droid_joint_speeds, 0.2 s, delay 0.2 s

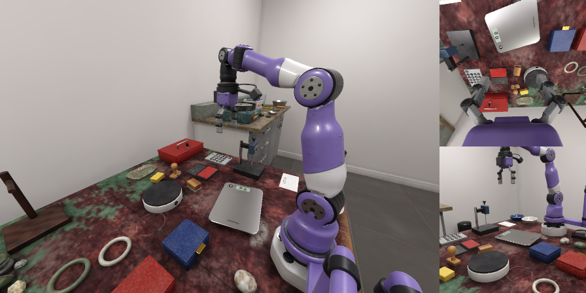R joints 17 8 70 0 102 -17, 284 -88 299, 0 0 -100, 0 100 0, 82. Camera 50 322 442, 49 -77 -40, -84 -54 0

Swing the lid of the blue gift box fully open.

[-0.25, -0.33, 0.75, -0.03, -0.42, 0.28, 0.47]
